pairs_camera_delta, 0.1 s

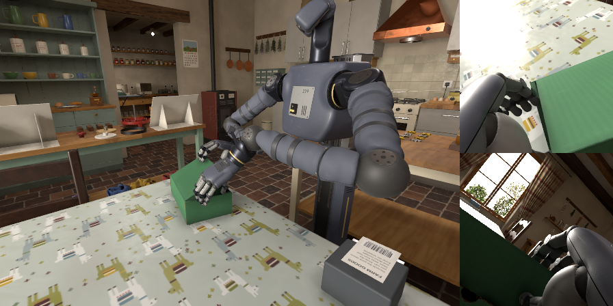R -86 40 891, -64 74 -19, -55 -62 -56, 37, tips 14 22 124, 21 74 125, 4 74 125, -12 71 121, -28 71 109. L -56 126 726, -13 82 56, 88 -17 44, 62, tips 15 -8 124, 21 -85 125, 4 -85 125, -13 -86 122, -27 -88 109. Base. Camera 433, -1 -95 -30

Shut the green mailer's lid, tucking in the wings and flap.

R: position x=-3 y=+3 z=-1 rotation rx=+0.0 ry=+0.1 rz=-0.2 grip=-15 thumb thumb_x=+2 thumb_y=+6 thumb_z=-1 index index_x=+0 index_y=-4 index_z=-1 middle middle_x=+0 middle_y=-1 middle_z=-1 ring ring_x=+0 ring_y=-1 ring_z=+0 little little_x=+0 little_y=+0 little_z=+0 | L: position x=+0 y=+11 z=+4 rotation rx=-0.8 ry=-0.3 rz=+0.5 grip=-3 thumb thumb_x=-3 thumb_y=-3 thumb_z=+0 index index_x=+0 index_y=+0 index_z=+0 middle middle_x=+0 middle_y=+1 middle_z=+0 ring ring_x=+0 ring_y=+0 ring_z=+0 little little_x=+0 little_y=+0 little_z=+0
